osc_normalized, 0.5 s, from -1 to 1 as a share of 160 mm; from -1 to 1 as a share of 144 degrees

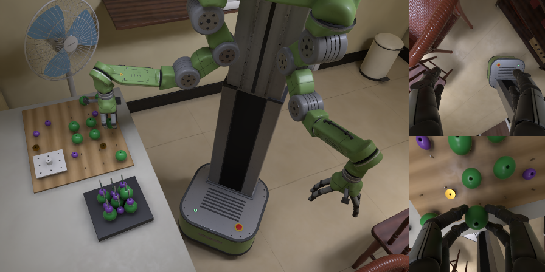R 280 -499 909, 0 0 -100, -86 -50 0, 28, tips 19 -22 146, 18 22 146, -18 21 146, -18 -22 145. L 333 410 988, 0 0 -100, 0 -100 0, 126, tips 18 74 147, 18 -74 147, -18 -74 147, -18 74 147. Base. Camera 1127 162 1993, -65 -19 -74, -37 93 8

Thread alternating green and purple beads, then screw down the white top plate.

[0.634, 0.409, 0.372, 0.000, 0.000, 0.054, 0.81, 0.002, 0.030, -0.012, 0.000, -0.036, -0.013, 0.000, -0.026, -0.013, 0.000, 0.036, -0.012, 0.000, 0.000, 0.000, 0.000, 0.000, 0.000, -1.00, 0.000, 0.000, 0.000, 0.000, 0.000, 0.000, 0.000, 0.000, 0.000, 0.000, 0.000, 0.000, 0.000, 0.000, 0.000]
